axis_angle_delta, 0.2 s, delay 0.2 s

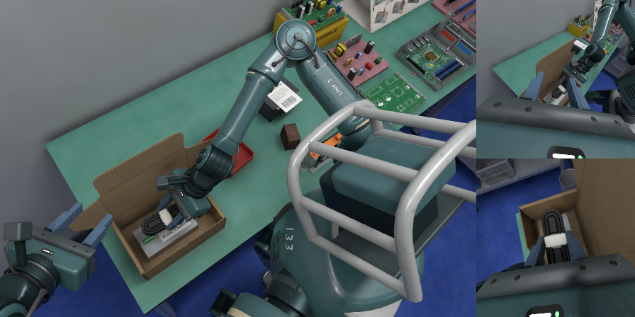R 381 116 131, 25 55 -80, 92 -38 2, 41. L 418 236 360, 23 -84 -49, -96 -27 0, 46. Base. Camera 145 281 970, 20 -42 -89, -82 -57 9

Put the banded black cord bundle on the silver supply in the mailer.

right position: -0.1 0.0 -2.8; gripper: 3.0
left position: 0.0 0.0 0.0
